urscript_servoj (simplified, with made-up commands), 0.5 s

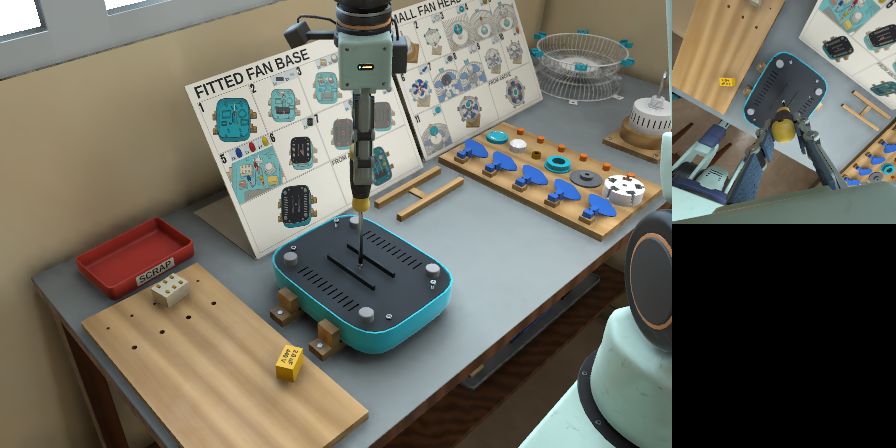R joints 43 23 39 106 -17 57 -42, 477 -89 1026, 0 -1 -100, 72 -70 0, 31. Torso joints 371. Base. Camera -25 461 1469, 57 -57 -59, -71 -70 -1
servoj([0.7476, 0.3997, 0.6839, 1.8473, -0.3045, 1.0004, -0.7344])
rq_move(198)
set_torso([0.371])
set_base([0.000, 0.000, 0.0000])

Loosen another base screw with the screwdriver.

servoj([0.9337, 0.4897, 0.9442, 1.8434, -0.4609, 1.0400, -1.7698])
rq_move(215)
